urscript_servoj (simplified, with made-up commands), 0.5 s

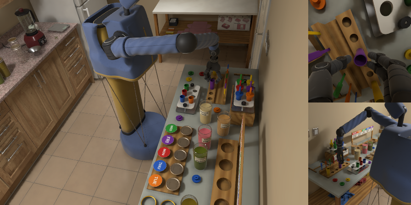R joints 107 3 -115 103 -63 11 22, 647 159 103, 0 -1 -100, -98 22 0, 44, tips 0 -34 176, 15 32 178, -15 32 178. Torso joints 697. Base. Camera 1188 -1379 1397, -44 59 -68, 86 50 -11
servoj([1.8593, 0.0442, -2.0096, 1.7989, -1.1038, 0.1894, 0.3814])
rq_move(182)
set_thumb([0.000, -0.034, 0.176])
set_index([0.015, 0.032, 0.178])
set_middle([-0.015, 0.032, 0.178])
set_torso([0.697])
set_base([0.000, 0.000, 0.0000])

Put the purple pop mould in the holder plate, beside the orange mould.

servoj([1.8586, 0.0442, -2.0097, 1.7988, -1.1029, 0.1881, 0.3814])
rq_move(220)
set_thumb([0.000, -0.022, 0.176])
set_index([0.015, 0.020, 0.178])
set_middle([-0.015, 0.021, 0.178])
set_base([0.000, 0.000, 0.0001])
